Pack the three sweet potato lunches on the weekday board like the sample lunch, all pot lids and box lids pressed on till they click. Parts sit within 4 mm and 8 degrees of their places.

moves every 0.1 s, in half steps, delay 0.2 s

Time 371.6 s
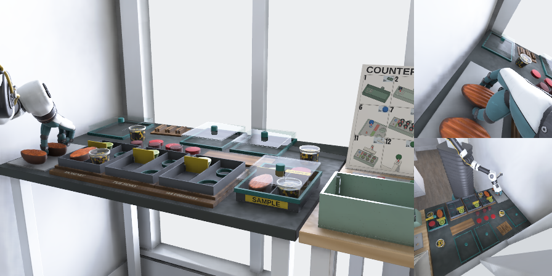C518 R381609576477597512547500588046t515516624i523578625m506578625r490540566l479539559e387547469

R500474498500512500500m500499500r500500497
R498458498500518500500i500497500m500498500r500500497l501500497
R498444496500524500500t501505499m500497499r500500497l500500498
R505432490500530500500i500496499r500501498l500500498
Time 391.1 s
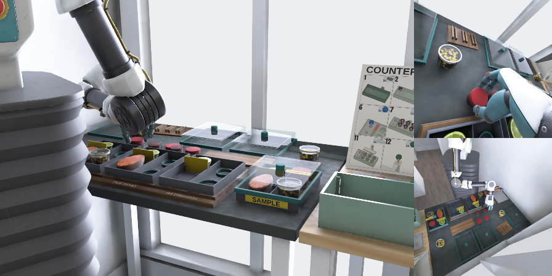C518 R443604581500600500584500554037t515521624i527573626m505572625r490543556l478541551e457560495

R498502500
R498508500
R498516500
R498522498
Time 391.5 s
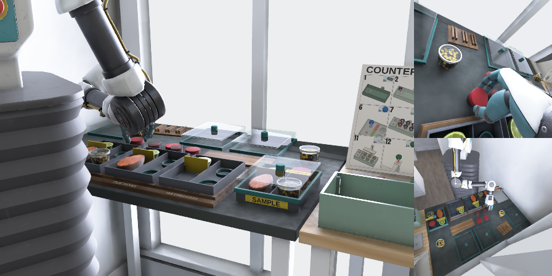C518 R443604582500600500584500554037t515520624i525574626m504572625r490543556l478541551e457560495

R498526498
R500528498
R498520498
R498502498
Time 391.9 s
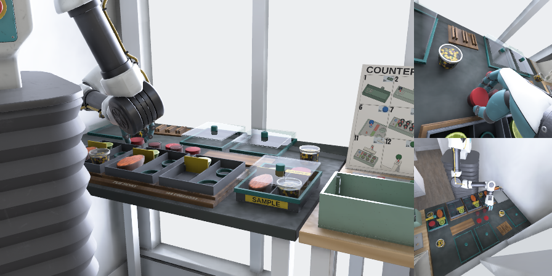C518 R443605582500600501584499554037t515520624i524573625m504572624r490543556l478541551e457560495

R498480500t504544478i497473491m500477491
R498468498
R498468498
R498468498
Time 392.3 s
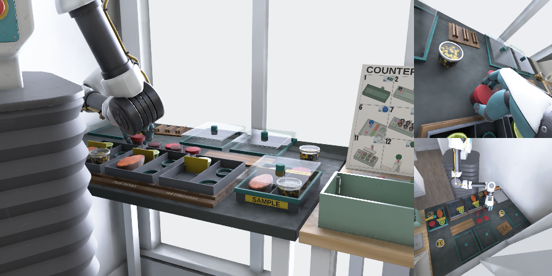C518 R443605582500600500584500554028t516526624i524570625m504568624r490543556l478541551e457560495

R498468500
R498466500
R498472500
hold
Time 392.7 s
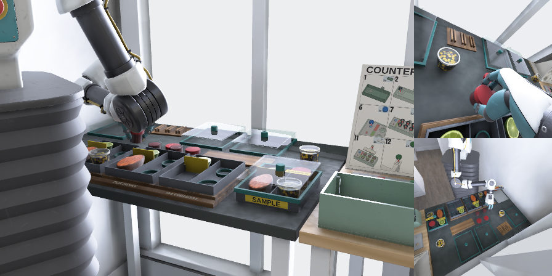C518 R443600581500600500584500554029t516525624i524570625m503567624r490543556l478541551e459559496

hold
hold
R496480494500498500500
R493466484500492500500
R485462459500480500500
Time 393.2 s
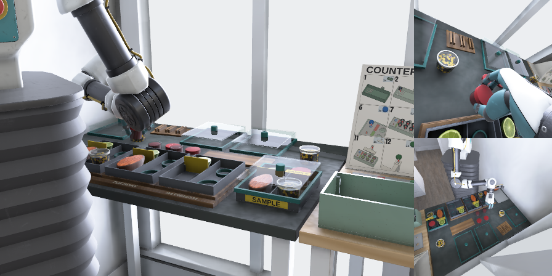C518 R443597581500600500584500554029t516525624i524570625m503567624r490543556l478541551e460559497

R476476433500470500500
R468488414500462500500
R466494414500462500500t503546477i496472490
R473496428500468500500
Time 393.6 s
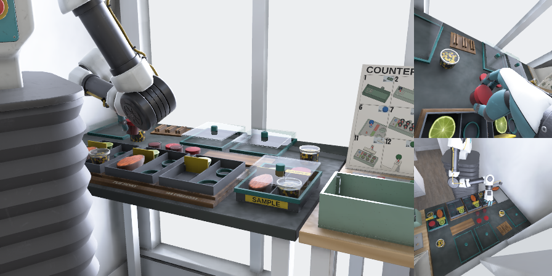C518 R441592575500600500578500563029t516525624i524570625m503567624r490543556l478541551e464557491

R480498447500478500500
R488498471500488500500
R493500490498494500500
R496498500
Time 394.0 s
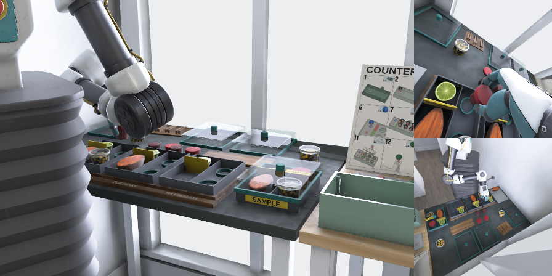C518 R436591560500600501563500578029t516525624i523570625m503568624r490543556l478541551e463557474

hold
hold
hold
R501498518
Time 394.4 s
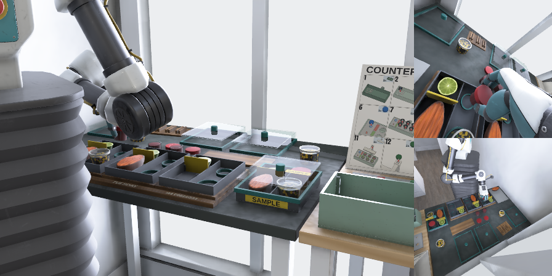C518 R435592559500600500561500580029t516525624i523570625m503568624r490543556l478541551e463557472

R509498540
R516496567
R524496583
R526496594500498500500t502546477
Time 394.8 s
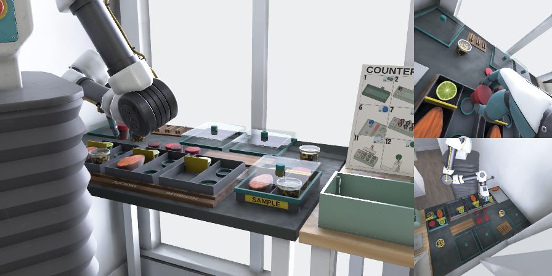C518 R437592564500600500561500579029t516525624i523570625m503568624r490543556l478541551e465556476

R526500596
R522514583
R516530561
R508546532
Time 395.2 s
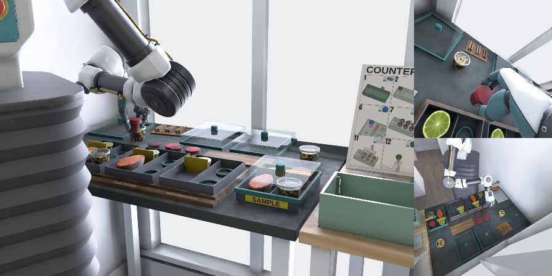C518 R442592581500600499560501580029t514525624i523570625m503568625r490543556l478541551e475550494

R501554512502498498500
R498552500
R498544498
R498532498
